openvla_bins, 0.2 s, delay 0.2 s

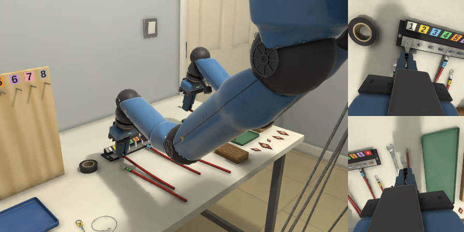R 54 -37 1312, -20 81 55, 72 -26 65, 9. L -185 128 1129, -20 79 58, 69 -31 65, 9. Camera 584, 0 -93 -38

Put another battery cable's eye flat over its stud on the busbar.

128 128 128 128 128 128 0 128 128 127 133 131 120 1
